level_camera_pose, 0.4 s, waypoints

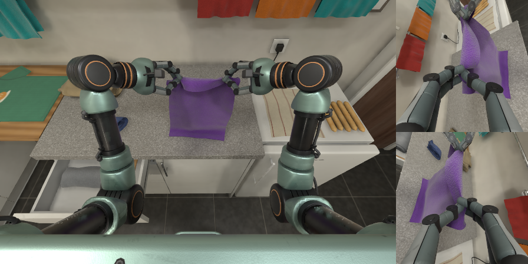R 93 356 431, -64 53 56, 0 -73 68, 0, tips 0 -4 145, 12 -1 145, -12 10 147. L -68 356 431, 64 52 57, 0 74 -68, 0, tips 0 7 145, 12 -3 146, -12 -6 147. Base. Head 0 56. Camera 830, 0 83 56, 100 0 0
R523589358436553556500427568000t500500500i500500500m500500500 L483589358564552557500574432000t500500500i500500500m500500500 B500500500 E500500

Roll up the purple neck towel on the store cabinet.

R523598365441554560500426567000t500514493i500493496m500487494 L483598365560553559500574433000t500485492i500509495m500513494
